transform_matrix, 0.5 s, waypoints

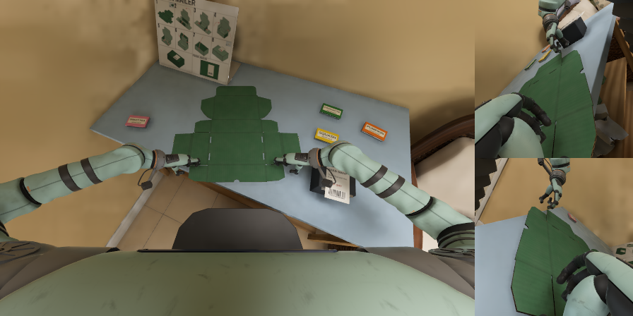R 346 -175 775, -6 21 -98, 41 90 17, 28, tips 13 11 91, 13 67 91, 5 36 63. L 340 177 777, -5 -22 -98, -43 89 -17, 28, tips 13 -11 90, 13 -67 91, 6 -37 62. Base. Head 0 57. Camera 127 0 1339, 42 0 -91, 0 -100 0
right matrix: -0.912 0.406 -0.057 0.346 0.387 0.898 0.207 -0.175 0.136 0.167 -0.977 0.775; gripper: 0.028; thumb: 0.013 0.011 0.091; index: 0.013 0.067 0.091; middle: 0.005 0.036 0.063
left matrix: -0.903 -0.427 -0.051 0.340 -0.408 0.887 -0.216 0.177 0.137 -0.174 -0.975 0.777; gripper: 0.028; thumb: 0.013 -0.011 0.090; index: 0.013 -0.067 0.091; middle: 0.006 -0.037 0.062
base: 0.000 0.000 0.000
head: 0.001 1.000

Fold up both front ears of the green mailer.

right matrix: -0.912 0.407 -0.057 0.346 0.389 0.898 0.206 -0.173 0.135 0.166 -0.977 0.764; index: 0.013 0.067 0.092; middle: 0.006 0.036 0.062
left matrix: -0.906 -0.419 -0.053 0.341 -0.400 0.891 -0.215 0.177 0.138 -0.173 -0.975 0.767
